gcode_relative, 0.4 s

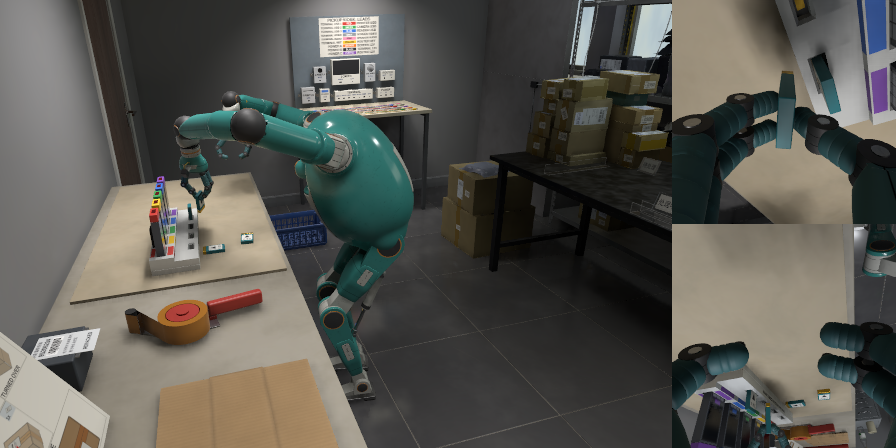R 429 -171 156, 2 39 -92, -100 7 1, 44, tips 0 -32 130, 12 30 131, -12 30 131. L 505 184 133, 1 -20 -98, 97 -23 5, 6, tips 0 13 145, 12 -10 146, -12 -10 146. Base. Camera 160 1725 637, -6 -92 -38, -100 8 -3

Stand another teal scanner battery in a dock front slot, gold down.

T1 G91 G1 X-48.1 Y-88.8 Z-8.3 A-15.8 B0.3 C-2.3 S44.6
T2 G91 G1 X17.1 Y45.4 Z-13.4 A9.4 B0.4 C20.5 S0.0
